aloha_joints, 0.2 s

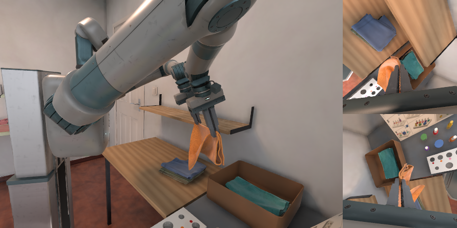R joints 134 43 -119 130 91 -65 -4, 545 -183 379, 41 7 -91, -91 4 -41, 7. L joints 116 19 -97 118 89 -82 6, 553 6 380, 41 -2 -91, 91 -4 41, 4. Torso joints 684. Base. Camera 217 -743 564, 25 95 -19, 97 -25 4
[2.031, 0.332, -1.692, 2.055, 1.548, -1.436, 0.112, 0.03, 2.332, 0.746, -2.081, 2.270, 1.593, -1.131, -0.075, 0.05, 0.684, 0.000, 0.000, 0.000]

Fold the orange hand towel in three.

[2.031, 0.332, -1.692, 2.053, 1.550, -1.437, 0.109, 0.03, 2.333, 0.745, -2.081, 2.269, 1.596, -1.133, -0.075, 0.05, 0.684, 0.000, 0.000, 0.000]
